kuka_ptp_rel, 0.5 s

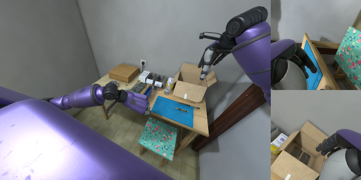R joints 79 12 -43 86 34 -106 42, 907 -125 363, 0 0 -100, 100 0 0, 168, tips 26 -18 216, 37 182 218, 7 183 219, -22 184 213, -49 181 180. L joints 28 55 -39 138 52 -56 -42, 594 213 71, 61 -3 -79, 4 100 0, 37, tips 28 -38 210, 27 -126 211, 11 -76 130, -17 -70 116, -37 -69 104. Torso joints 407. Camera 135 39 693, 68 35 -65, 46 -89 -1

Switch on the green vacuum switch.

L: PTP_REL {A1 -0.17, A2 0.11, A3 -0.01, A4 0.32, A5 -0.25, A6 -0.01, A7 0.26}
L: GRIP(37.6)
L: SET_thumb({thumb_x -3.1, thumb_y 0.4, thumb_z -0.3})
